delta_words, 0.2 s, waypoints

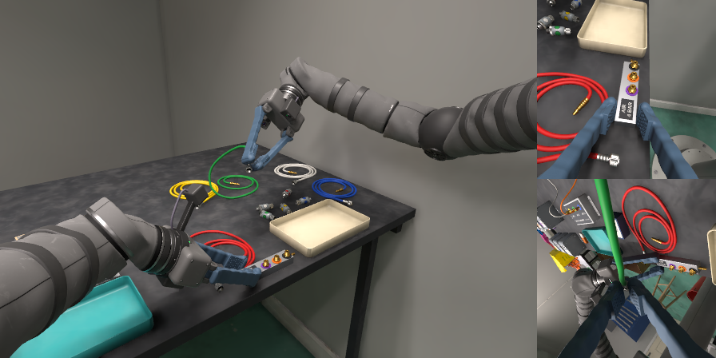R -27 223 614, -41 56 -72, 68 71 16, 6. L -37 373 465, 64 59 50, 61 0 -79, 27. Camera 396, 1 39 92, 100 -1 0

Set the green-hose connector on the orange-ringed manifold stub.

R right 6 near 14 tipaway 5 ccw 8 tipleft 6 close 1 L right 0 tipaway 0 close 26
